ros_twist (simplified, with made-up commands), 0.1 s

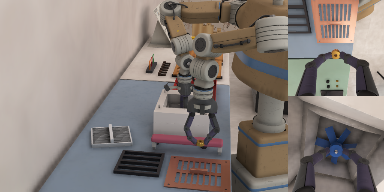R 292 -202 841, -1 0 -100, -17 -99 0, 31, tips 0 -24 146, 0 24 146. L 412 272 954, 0 0 -100, -92 39 0, 17, tips 0 16 145, 0 -17 145. Base. Camera 923 1463 1576, -25 -91 -35, -96 26 0

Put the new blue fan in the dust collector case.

right_twist: {linear: {x: 0.000, y: 0.000, z: 0.000}, angular: {x: 0.00, y: 0.00, z: 0.00}}
right_gripper: {position: 0.018}
right_thumb: {thumb_x: 0.000, thumb_y: -0.061, thumb_z: 0.010}
right_index: {index_x: 0.000, index_y: 0.091, index_z: 0.020}
left_twist: {linear: {x: 0.000, y: 0.000, z: 0.000}, angular: {x: 0.00, y: 0.00, z: 0.00}}
left_gripper: {position: 0.002}
left_thumb: {thumb_x: 0.000, thumb_y: 0.000, thumb_z: 0.000}
left_index: {index_x: 0.000, index_y: 0.000, index_z: 0.000}
cmd_vel: {linear: {x: 0.000, y: 0.000}, angular: {z: 0.00}}
